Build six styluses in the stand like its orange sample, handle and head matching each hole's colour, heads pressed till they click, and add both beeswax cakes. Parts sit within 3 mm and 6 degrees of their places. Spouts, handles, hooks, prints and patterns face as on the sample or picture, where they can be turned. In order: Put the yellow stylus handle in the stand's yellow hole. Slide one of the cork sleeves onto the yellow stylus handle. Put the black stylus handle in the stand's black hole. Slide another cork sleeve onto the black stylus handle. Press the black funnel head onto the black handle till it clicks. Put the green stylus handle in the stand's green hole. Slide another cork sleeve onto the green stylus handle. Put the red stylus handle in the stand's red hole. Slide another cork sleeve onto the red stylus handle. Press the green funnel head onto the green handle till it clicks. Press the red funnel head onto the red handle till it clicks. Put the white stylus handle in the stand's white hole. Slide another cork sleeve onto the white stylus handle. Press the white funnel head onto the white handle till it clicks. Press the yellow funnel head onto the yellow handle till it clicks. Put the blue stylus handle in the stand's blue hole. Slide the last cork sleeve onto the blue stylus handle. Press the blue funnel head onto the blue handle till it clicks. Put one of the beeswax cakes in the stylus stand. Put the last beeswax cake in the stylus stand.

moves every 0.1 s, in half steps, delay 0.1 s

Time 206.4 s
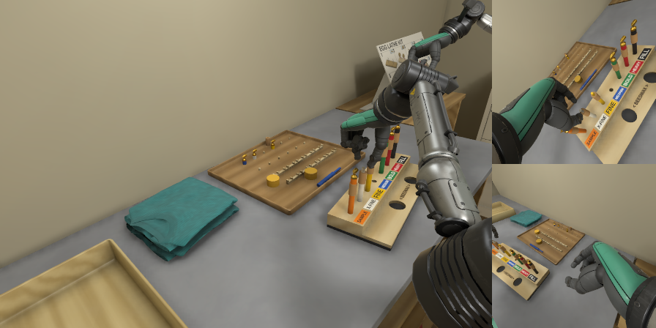C529 R624563489473582449411500546011t515529625i515565626m506543574r490541566l479539559e714566455 L554582405501600503544502410013t515473624i516433626m507457572r490459564l478460558e547559301

L442512578502486493500m500500502r500500502e499488565
L441528580503484494500m500500502e500494564
L441536580503484494500e500502566
L442538581504484493500l501501501e502508568
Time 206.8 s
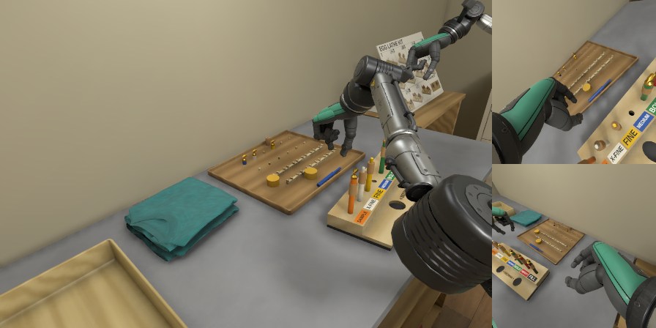C529 R624564489473582449411500546011t515529625i515565626m506543574r490541566l479539559e713566455 L542587422506600504553500415013t515473624i516433626m506457574r490459566l478460559e547558316

L441538580506484494500e504510571
L441538580504484496500e509514575
L441538580504484496500
L443536580506484494500
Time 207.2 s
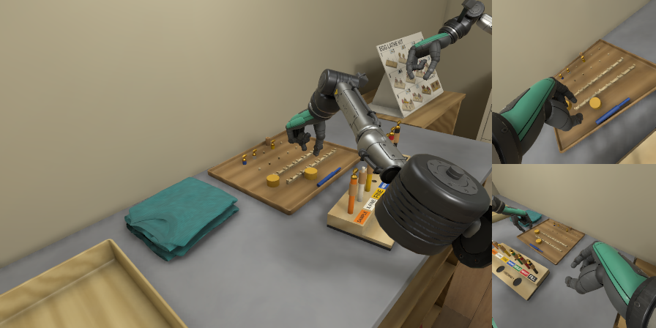C529 R624563489473582449411500546011t515529625i515565626m506543574r490541566l479539559e714566455 L531593437510599507562499421013t515473624i516433626m506457574r490459566l479461560e548560328

L449536571506486494500
L456530559506488497500
L468522542504492499500
L480514528503494500500
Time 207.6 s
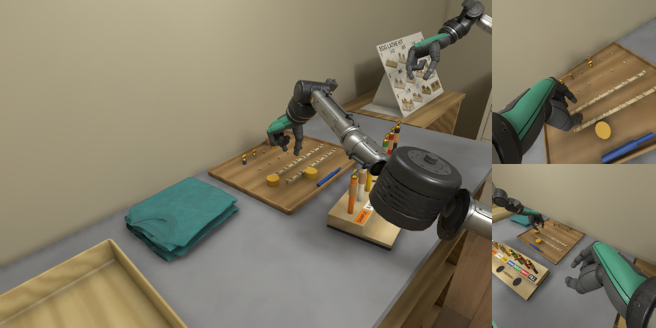C529 R624564489473582449411500546011t515529625i515565626m506543574r490541566l479539559e714566455 L521601451514599511569498428013t515473624i516433626m506457574r490459566l479461560e553566345

L490506513
L497502503
hold
hold
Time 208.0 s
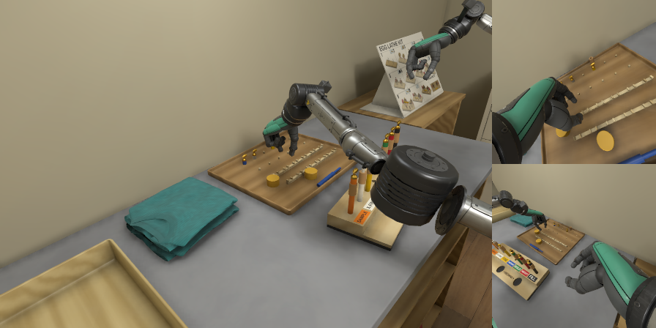C529 R624564489473582449411500546011t515529625i515565626m506543574r490541566l479539559e714566455 L519602454513598512570499429013t515473624i516433626m506457574r490459566l479461560e555567350

B501500500
B505500500
B511500500
B517500500
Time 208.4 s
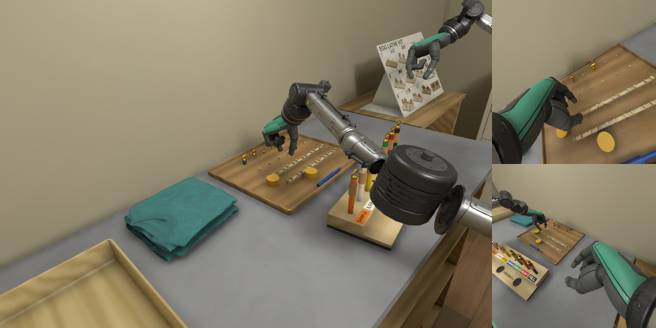C529 R623563489473582449411499546011t515528625i515565626m506543574r490541566l479539559e713566455 L518602455513598512570500429013t515473624i516433626m506457574r490459566l479461560e554567351

B522500500
B526499500
B529499501
B531500501
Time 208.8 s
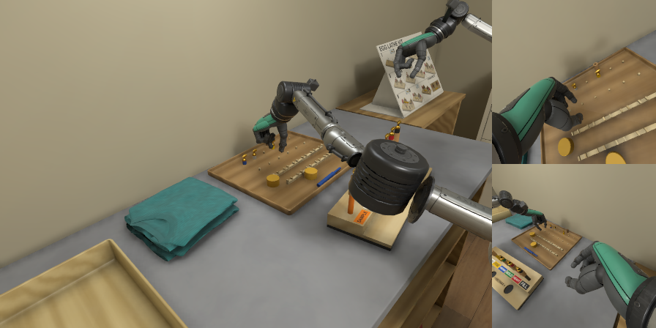C529 R615563498473582449411500546011t515529625i515565626m506543574r490541566l479539559e705566465 L510602463513598512570499429013t515473624i516433626m506457574r490459566l479461560e546567360

B531500500
B531499500
B529499500
B526500500
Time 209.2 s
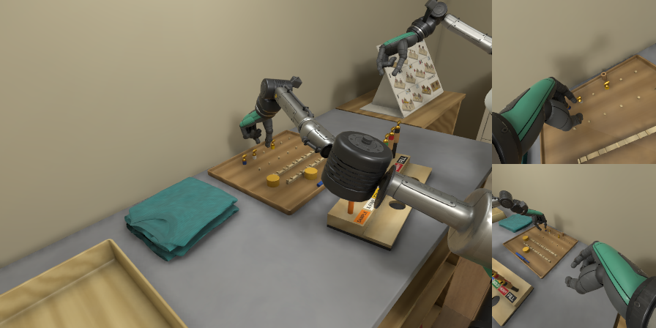C529 R606564509473582449411500546011t515529625i515565626m506543574r490541566l479539559e696566474 L501602473513598512570499429013t515473624i516433626m506457574r490459566l479461560e537567369

B522500500
B517500501
B512500501
B506500500
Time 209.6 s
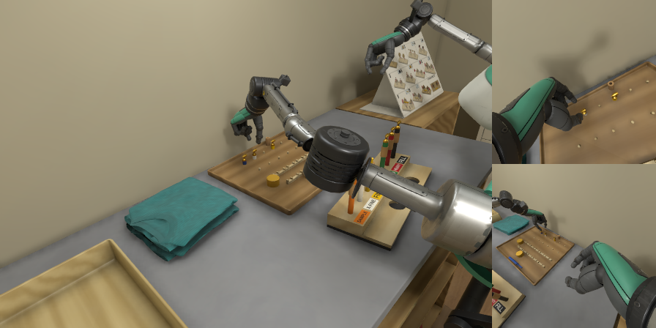C529 R601564514474582449411500546011t515529625i515565626m506543574r490541566l479539559e691566479 L496602479513598512570499429013t515473624i516433626m506457574r490459566l479461560e533567374

hold
hold
hold
hold
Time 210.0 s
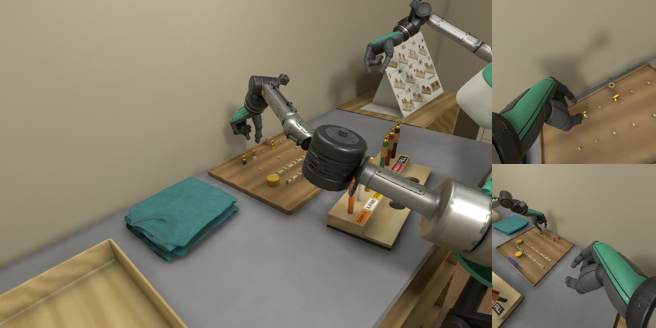C529 R601563514473582449411500546011t515529625i515565626m506543574r490541566l479539559e690566480 L496602479513598512570499429013t515473624i516433626m506457574r490459566l479461560e532567375

Li499502499
L504504502t500498500i500504499
L508510503501500501500t501488497i501513496m500500498r500500498l500499498
L507514502t500499500i500501500m500499500r500501500l500500499
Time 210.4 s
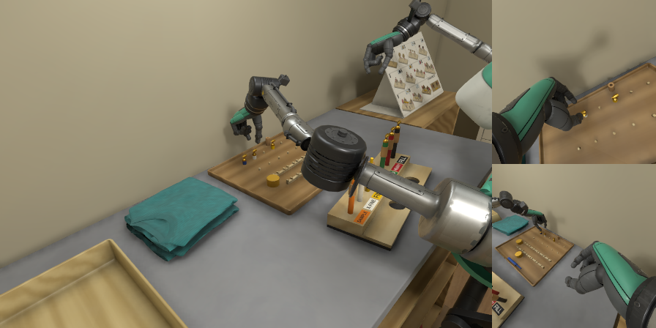C529 R601564514473582449411500546011t515529625i515565626m506543574r490541566l479539559e690566480 L496603480513598512570500429008t515470624i516437624m506457574r490459566l479461560e531568375

L501514501t501489497i501510497m500500499r500500498l500500498
L500510500t499504502i499495502m500500501r500500501l500500501
Lt500496499i500504499m500500499r500500499l500499500
Lt499506502i499494502m500500501r500500501l500500501
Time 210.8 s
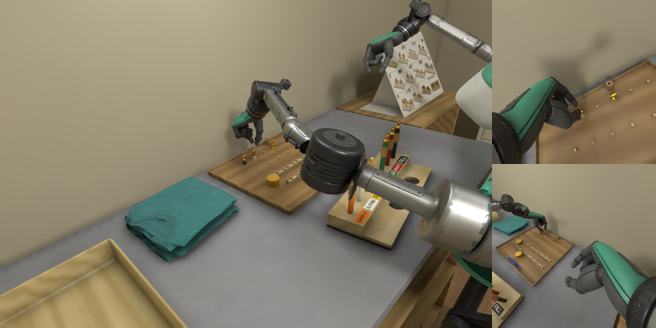C529 R600564514473582449411500546011t515529625i515565626m506543574r490541566l479539559e690566480 L497606480512598512570500429003t515466624i516440624m506457573r490460565l479461559e531569375

hold
L499500499
L497512497500502500500
L496524496499504501500
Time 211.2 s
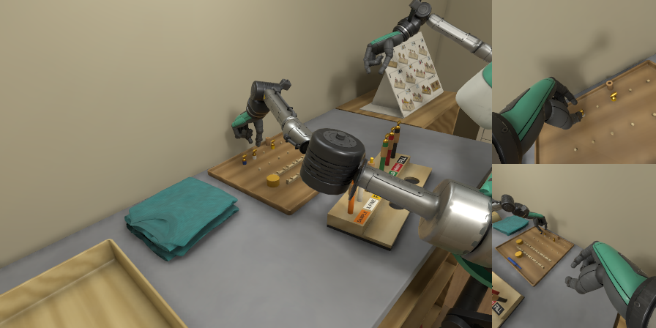C529 R601564514473582449411500546011t515529625i515565626m506543574r490541566l479539559e690566480 L496606480513598512570500429008t515470624i515437625m506457574r490460566l479461559e530569374

L496530496
L499528499
L501522499
L501516499
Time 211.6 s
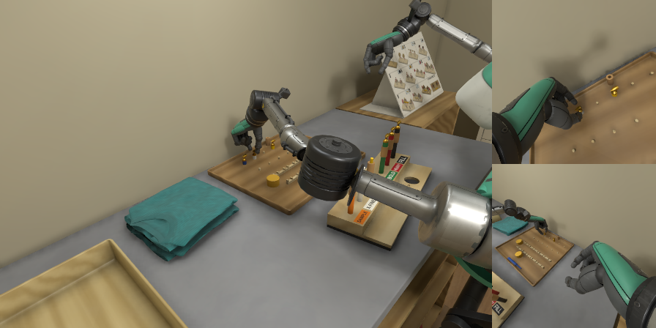C529 R600564514473582449411500546011t515529625i515565626m506543574r490541566l479539559e690566481 L496613479512599512569500428008t515470625i515437625m506457574r490460566l479461559e529572373

L500508500
L500502500
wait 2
Lt500496500i500502500
Lt500494500i500504500
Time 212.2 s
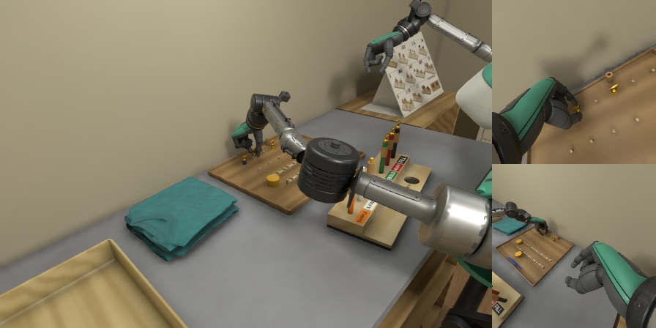C529 R600564514473582449411500546011t515529625i515565626m506543574r490541566l479539559e690566481 L496614479512599512569500428008t515470625i515437625m506457574r490460566l479461559e529572373

Lt500494500i500504500
Lt500494500i500505500
Lt500495500i500505500
Lt500499500i500505500
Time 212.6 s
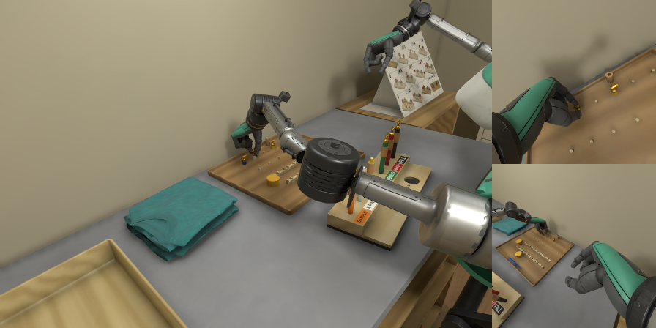C529 R600564514473582449411500546011t515529625i515565626m506543574r490541566l479539559e690566480 L496614479512599512569500428000t515464625i516442626m506457574r490460566l479461559e529572373

Lt500497499i500502499
Lt501493498i501505498m500500499r500500499l500500499
Lt501491497i501506498m500500497r500500497l501500497
Lt501491497
